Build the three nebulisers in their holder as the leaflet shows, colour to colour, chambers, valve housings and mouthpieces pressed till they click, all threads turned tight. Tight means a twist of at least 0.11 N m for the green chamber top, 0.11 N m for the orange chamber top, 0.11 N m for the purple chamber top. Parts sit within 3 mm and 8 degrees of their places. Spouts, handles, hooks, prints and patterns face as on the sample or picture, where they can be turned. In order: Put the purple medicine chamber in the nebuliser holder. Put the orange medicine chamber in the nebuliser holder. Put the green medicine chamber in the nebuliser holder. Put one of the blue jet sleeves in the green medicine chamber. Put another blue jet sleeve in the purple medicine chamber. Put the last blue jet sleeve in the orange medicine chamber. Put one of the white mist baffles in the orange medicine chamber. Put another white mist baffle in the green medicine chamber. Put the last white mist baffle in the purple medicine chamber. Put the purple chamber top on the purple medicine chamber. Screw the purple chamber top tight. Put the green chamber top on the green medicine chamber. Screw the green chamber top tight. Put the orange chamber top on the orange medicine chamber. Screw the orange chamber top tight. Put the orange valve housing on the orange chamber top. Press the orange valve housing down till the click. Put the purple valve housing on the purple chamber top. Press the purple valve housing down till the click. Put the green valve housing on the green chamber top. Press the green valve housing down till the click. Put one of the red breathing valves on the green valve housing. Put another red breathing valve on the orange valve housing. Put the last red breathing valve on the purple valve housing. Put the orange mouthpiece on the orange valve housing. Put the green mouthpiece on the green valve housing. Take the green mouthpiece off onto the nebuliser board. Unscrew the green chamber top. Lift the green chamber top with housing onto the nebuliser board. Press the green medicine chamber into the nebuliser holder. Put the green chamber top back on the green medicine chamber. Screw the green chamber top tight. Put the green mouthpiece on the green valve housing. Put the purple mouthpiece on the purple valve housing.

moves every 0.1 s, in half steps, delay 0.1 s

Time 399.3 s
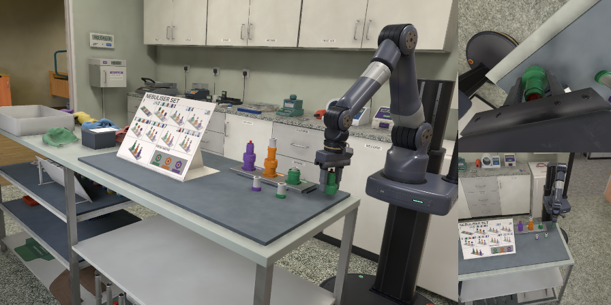C515 R584593520501600500411501454047e632472549

R500514502
R500506502
hold
hold
R500498500500500500510
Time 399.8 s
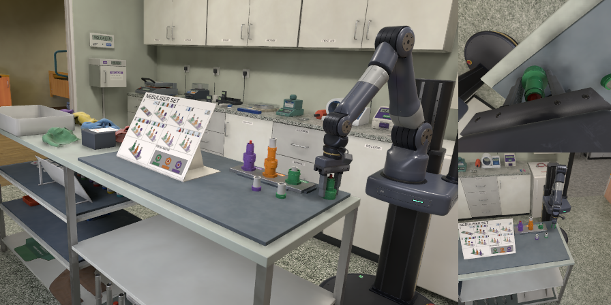C515 R584598520501600500411501454047e629474548

R500498500500500500508
hold
R502500502
hold
hold
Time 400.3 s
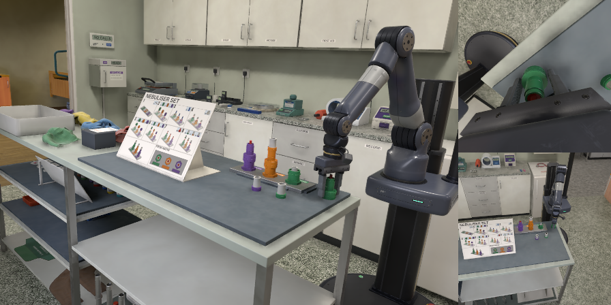C515 R584598520501600500411501454055e629474548

hold
R500482500
R500464500
R500452502
R500446502
R500442502
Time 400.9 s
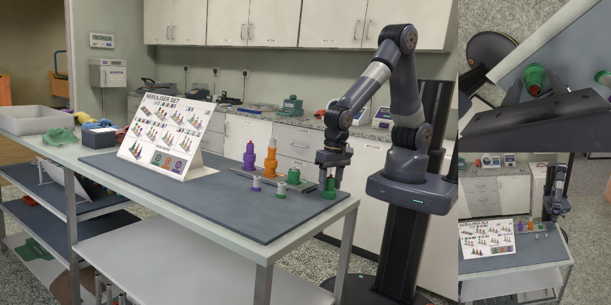C515 R584591520501600500411500454055e633471550

R500442502
R494446506500502500500
R486452514500506500497
R472464526500516500500
R460478536500528500500
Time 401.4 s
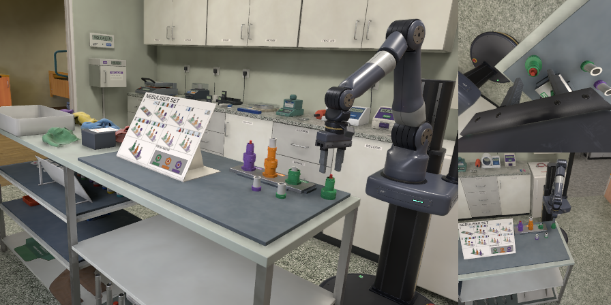C515 R583576522501600500410500455052e641467555

R458490538500534500500
R462496536500536500500
R466498532500534500500
R468500530500534500500
R466502530502536502500
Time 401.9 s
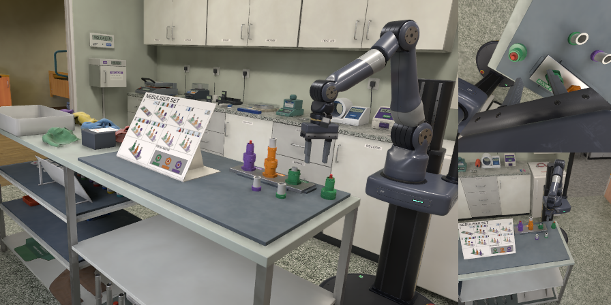C515 R572573531501600499401501484052e637468558

R466504532502536502500
R460506536500534500500
R458512540500530500500
R464520532500522500500
R478522520500510502500
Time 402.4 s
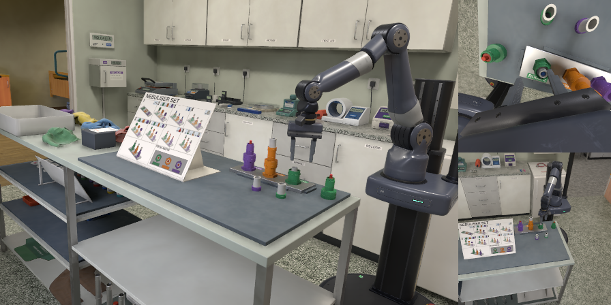C515 R562575540500600500401500516052e630471560

R492514508
R500504502500500500500
hold
hold
hold
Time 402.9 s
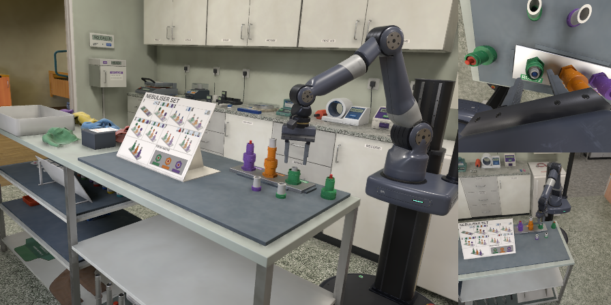C515 R559578542500600499402500520052e626472561

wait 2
R502508502
R502520502
R500526500
R500528500
R500526500
R500522500
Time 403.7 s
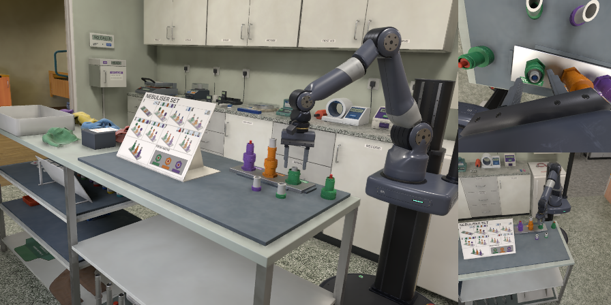C515 R559583542500600499402500520052e624474560

R502512500
hold
hold
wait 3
R500500502500500500478
hold
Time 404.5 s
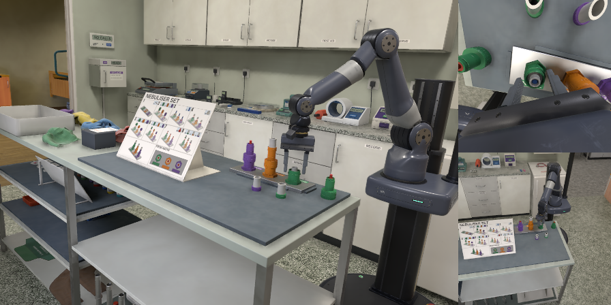C515 R559586542500600499402500520052e622475559

hold
R502498500
hold
hold
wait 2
R500494500
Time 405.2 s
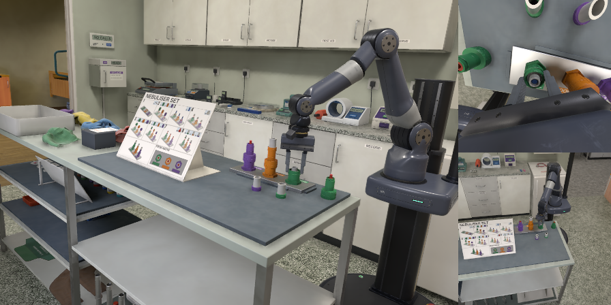C515 R559586542500600500402500520039e622475559

R500486500
R500482500
R502484500
R502486502
R500486502
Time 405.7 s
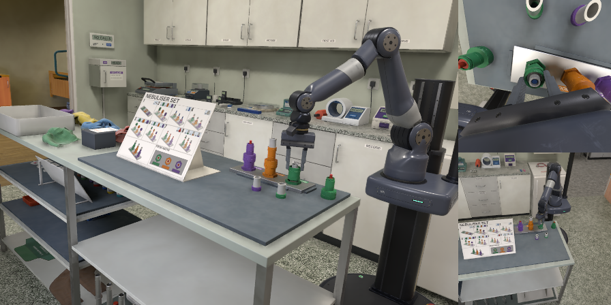C515 R559584542500600500402500520039e624474560

R500490500
hold
R502498500
hold
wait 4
R500510502500502500500
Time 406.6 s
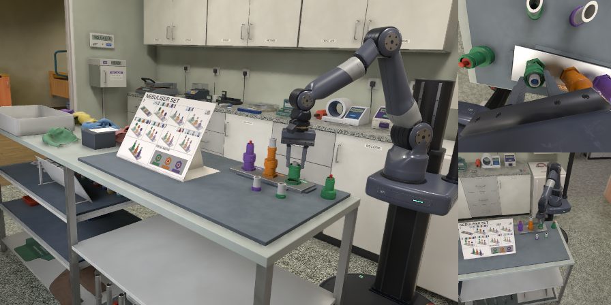C515 R559582542500600499402500520039e625473560

R500518504
R502522502
R502520502500498500500
R502520500
R502522502500498500500
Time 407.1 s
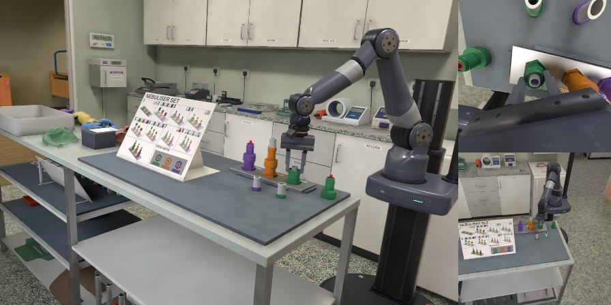C515 R559587543500600499402501520039e622475560

R502524502
R502530502
R502532502
hold
hold
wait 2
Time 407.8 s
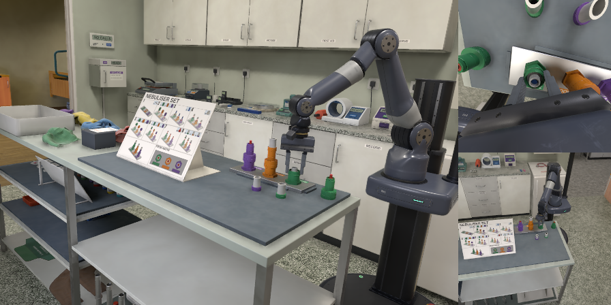C515 R559587543500600499402500520039e622475559

R502522502
R502514502500500500500
R502506502
R500498502
hold
R500496502
hold
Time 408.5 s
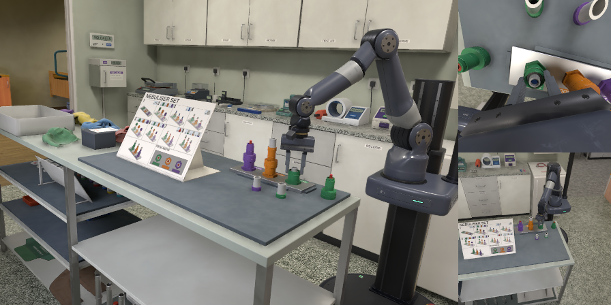C515 R559587543500600499402500520039e622475560

hold
hold
R500496502500500500510
hold
hold
R502500500
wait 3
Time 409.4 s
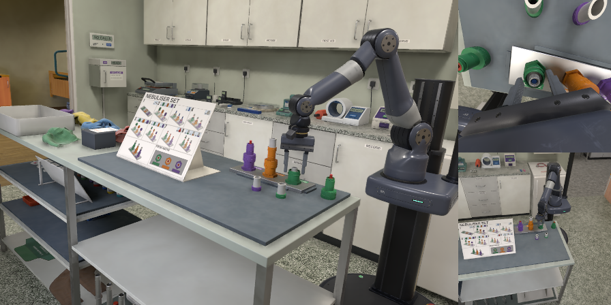C515 R559587543500600499402500520049e622475560

R502484500
R502466500
R508454494
R518450486500500500515
R536450468
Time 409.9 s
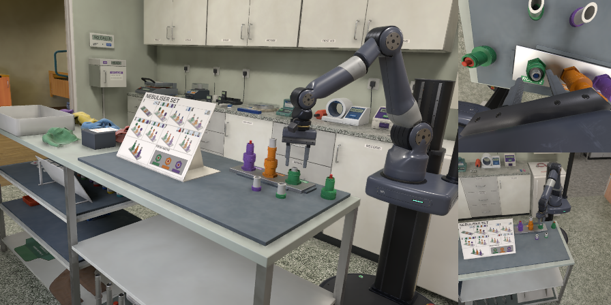C515 R560579542500600499402500520049e626473560

R554454452
R568460442
R570470440
R568490442
R560516450
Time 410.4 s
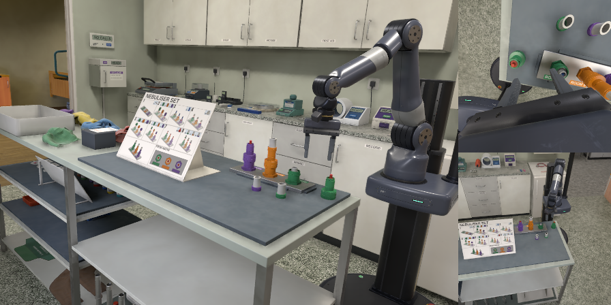C515 R574569529499600499402499520064e640467559

R542546464500500498500
R526566478
R512558488
R506540496
R502520500
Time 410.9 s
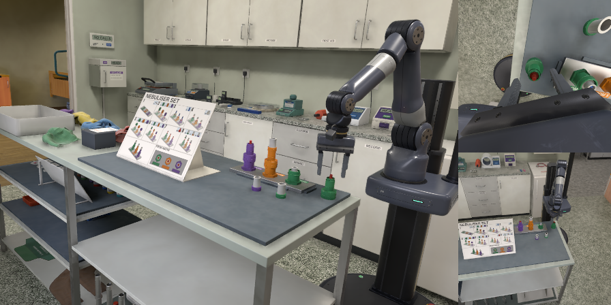C515 R584581520500600500402500520064e639468554

hold
hold
hold
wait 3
R500514502
R500530500
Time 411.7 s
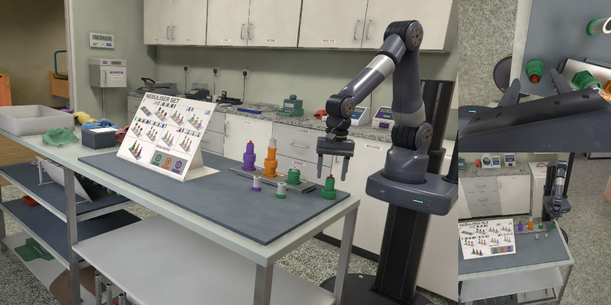C515 R584583520500600499402500520064e638469553

R500538500
R500540500
R502540502
R502538502
R500530502
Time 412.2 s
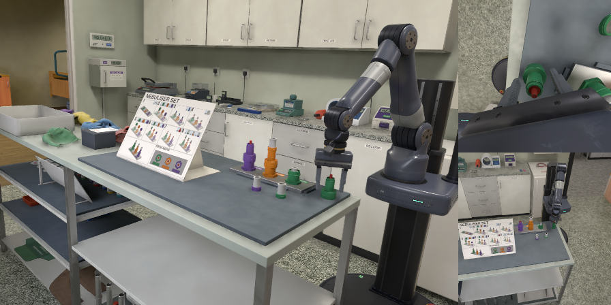C515 R584594520500600500402500520064e632472549

R500520500
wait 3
R500500502500500500482
hold
hold
R500498500
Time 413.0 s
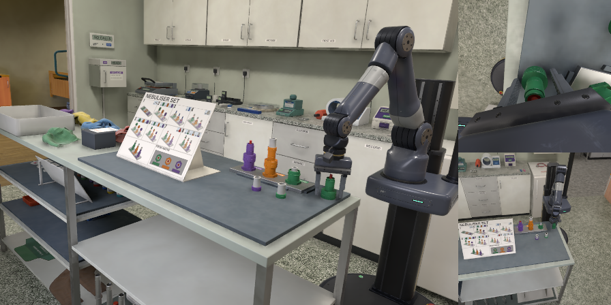C515 R584598520500600500402500520064e629474548

hold
hold
hold
hold
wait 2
R500480502
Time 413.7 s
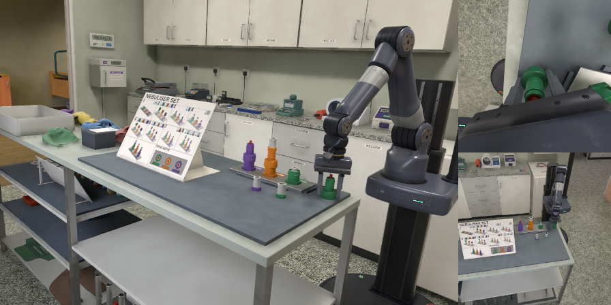C515 R584598520500600500402500520047e629474548

R496460506
R480446520500504500500
R462438536500508500500
R448434548500514500500
R440432554500518500500
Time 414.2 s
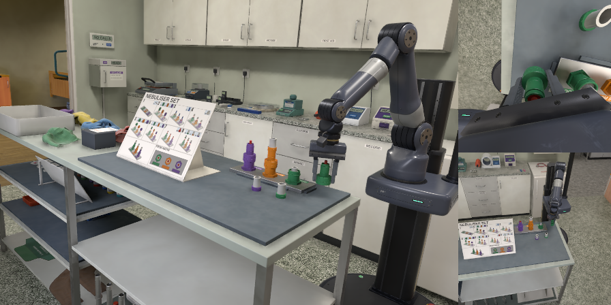C515 R578586525500600499403500524047e633470553

R434434558500520500500
R434444560500520500500
R442472554502516500500
R454502542502510500500
R472524524
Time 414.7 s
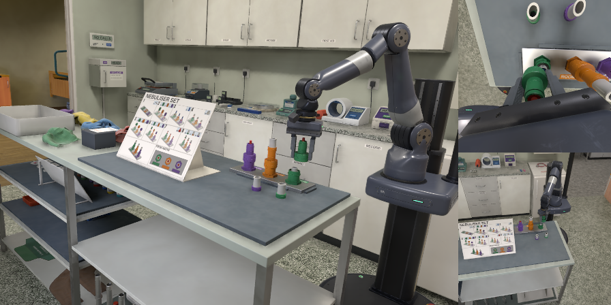C515 R563573539500600499408501539047e631470560

R488532512500502502500
R498522504
hold
hold
hold
hold
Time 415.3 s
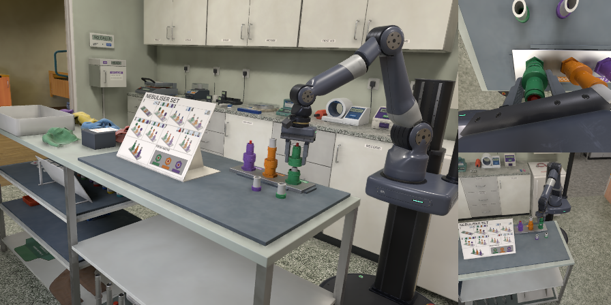C515 R559578542500600500409500541047e626472561

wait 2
R500508500
R500516500
R502522502
R502518502500502500500
R500512500500512500500
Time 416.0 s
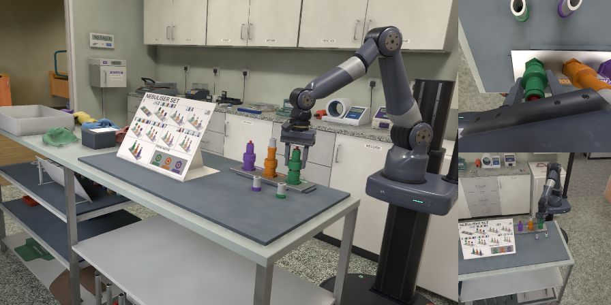C515 R559582543500600500409500541047e625473560

R500504500500524500500
R500500500500528500500
R500500502500530500500
R502500500500530500500
R502500500500528500500
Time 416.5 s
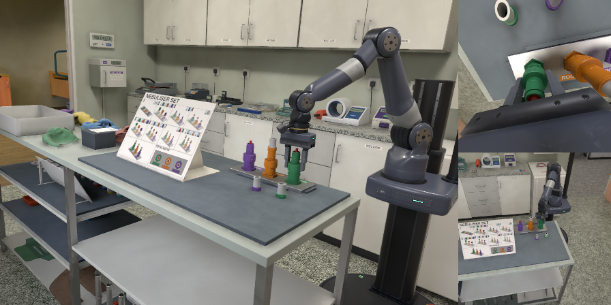C515 R559583543500600500421500561047e624474560

R500500500500528500500
R500500502500530500500
R502500502500530500500
R502500500500526500500
R500500500500516500500
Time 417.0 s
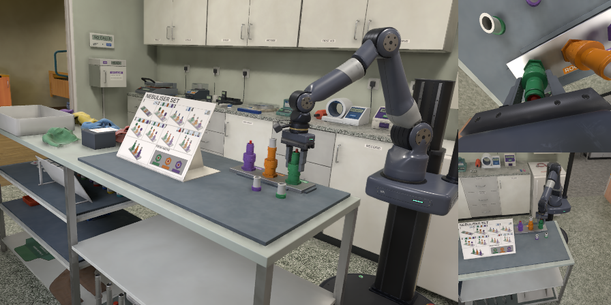C515 R559583543500600500440500580047e624474560

hold
hold
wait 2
R502500500500500500507
hold
hold
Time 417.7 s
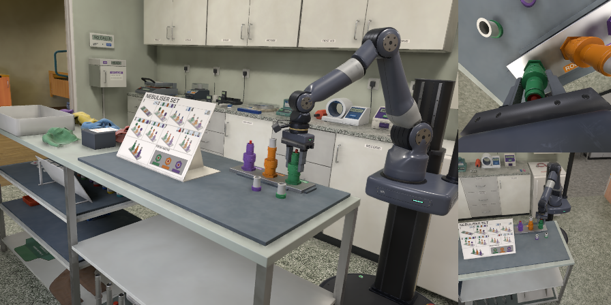C515 R559584542500600500444500583053e623474560

hold
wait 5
R500500502500488500500
R500498502500476500500
R502498502500470500500
R502498500500464500500
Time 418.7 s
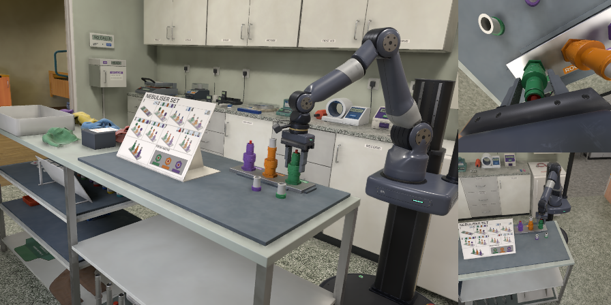C515 R559584543500600500437500578054e623474560

R500498500500438500500
R500498500500410500500
R502498500498396500500
R502500500498394500500
R500500502500392500500
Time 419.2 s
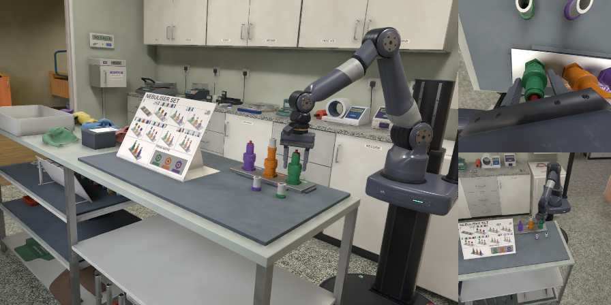C515 R559584542500600500405500532054e624474560

R500500502500392500500
R502498500500394500500
R502498500500394502500
R500498500500392500500
R500500502500396500500
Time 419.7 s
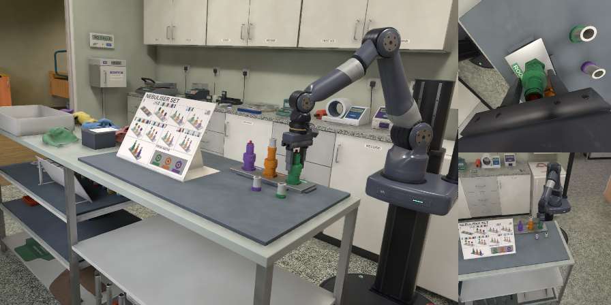C515 R559584542500600500422500437054e624474560

R500500500498412500500
R502498500498434500500
R502498502500464500500
hold
hold
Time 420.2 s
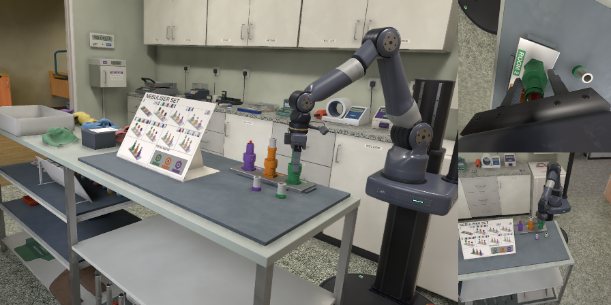C515 R559583543500600500491500400054e624474560

hold
hold
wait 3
R500500498500500500497
R500500498500500500496
hold
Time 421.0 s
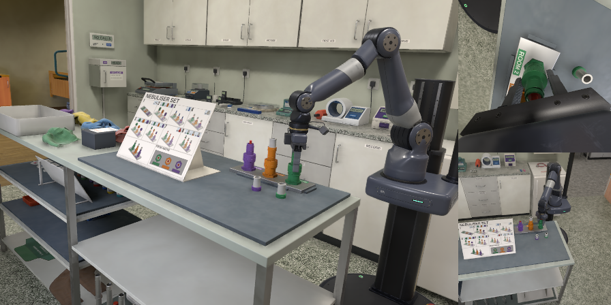C515 R559584542500600500491500400051e624474560

R502498502500500500497
hold
R502498500500500500497
hold
hold
R500500500500500500496
R500500500500500500509
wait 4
R500500500500524500500
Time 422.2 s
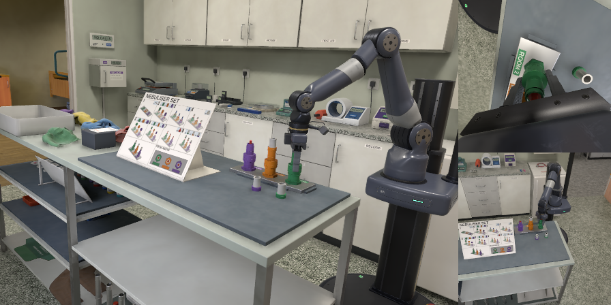C515 R559583542500600500491500400047e624474560

R500500500500552500500
R500500500500576502500
R500500500500594502500
R500500500500604500500
R500500500500606500500
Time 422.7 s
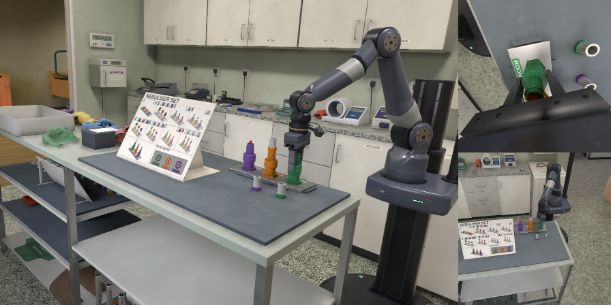C515 R559584543500600500435500424047e624474560

R500500500500606500500
R500500500500606500500
R500500500500606500500
R500500500500606500500
R500500500500604500500
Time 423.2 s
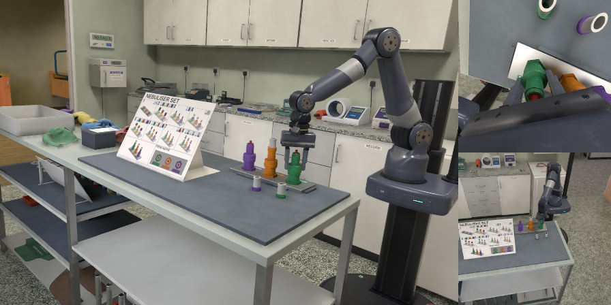C515 R559584543500600500401500514047e624474560

R500500500500604500500
R500500500500608500500
R500500500500606500500
R500500500500606500500
R500502500500606500500
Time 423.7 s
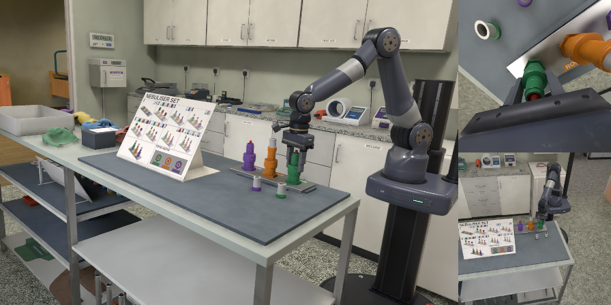C515 R559584543500600500456500590047e623474560

R500502500500606500500
R500502500500606500500
R500502500500606500500
R500502500500604500500
R500500500500606500500
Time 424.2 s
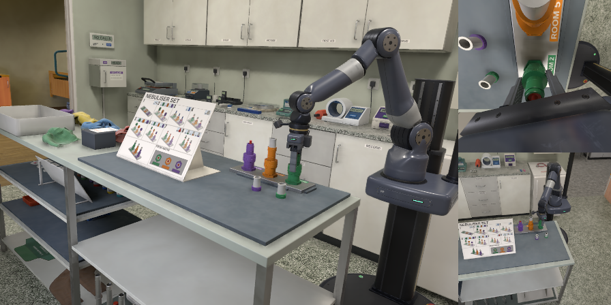C515 R559584542500600500551500586047e623474560

R500500500500606500500
R500500500500606500500
R500500500502604500500
R500500500502606500500
R500500500500606500500
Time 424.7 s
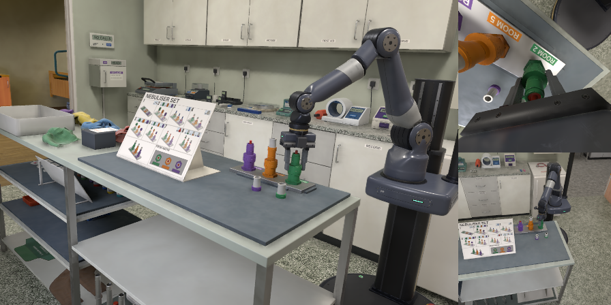C515 R559584542500600500600500505047e623474560

R500500500500606500500
R500500500500604502500
R500500500500584502500
R500500500500566500500
R500500500500540500500
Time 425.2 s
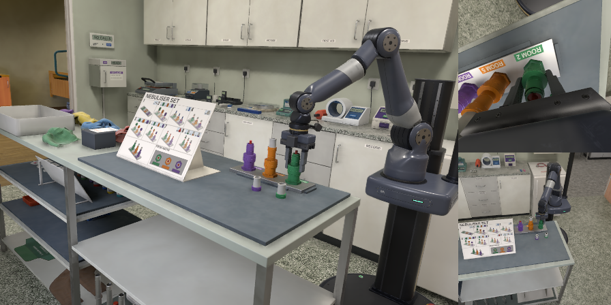C515 R559584542500600500567500426047e623474560

R500500500500518500510
R500500500500506500507
R502500500500502500500
R502500502
R502500502500496500500
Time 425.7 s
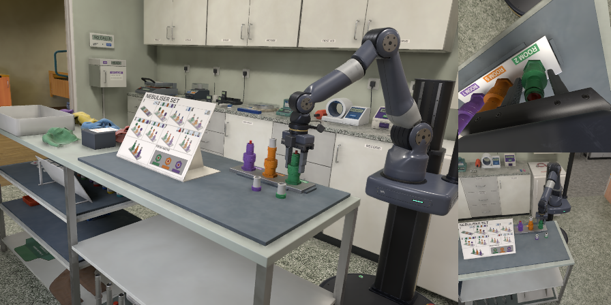C515 R559584542500600500556500417054e623474560

R500498502500476500500
R500498500500450500500
R500498500500422500500
R502500500500404500500
R502500500498396500500
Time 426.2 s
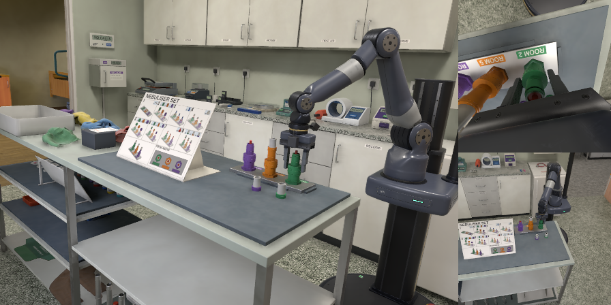C515 R559584542500600500586500449054e623474560

R502498502498394500500
R500498502500392500500
R500500500500392500500
R502500500500392500500
R502498502500396500500
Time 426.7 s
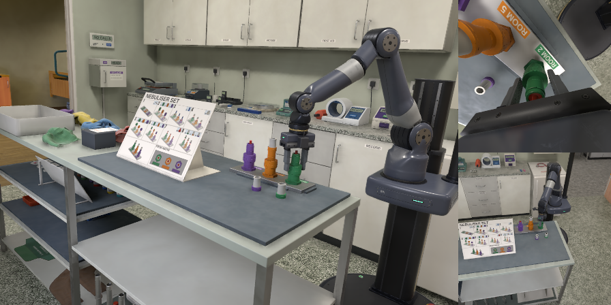C515 R559584542500600500590500544054e623474560

R502498500500394500500
R500500500500394500500
R500500500500394500500
R500500502500394500500
R502498502500394500500
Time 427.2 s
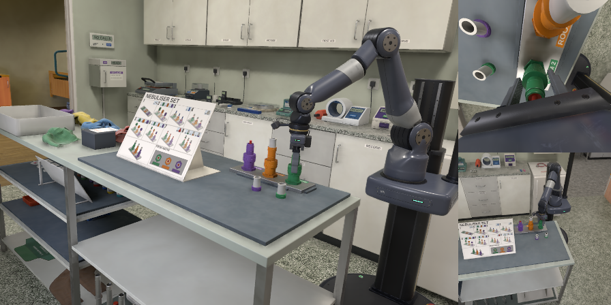C515 R559584542500600500512500599054e623474560

R502498500500394500500
R502500500500396500500
R500500500500394498500
R500500502500394498500
R500498500500394500500
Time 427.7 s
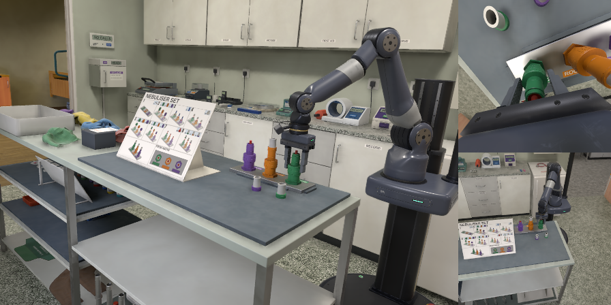C515 R559584542500600500423500564054e623474560

R502498500500396502500
R502498500500392500500
R502500502500392500500
R500500502500394500500
R500498500500394500500
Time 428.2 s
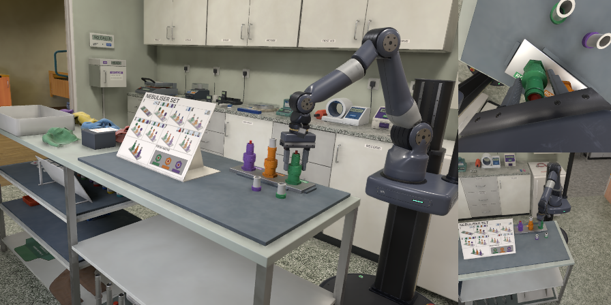C515 R559584543500600500404500471054e623474560

R500498500500394500500
R502500500500394500500
R502500502500396500500
R502500500500412500500
R500498500500438500500
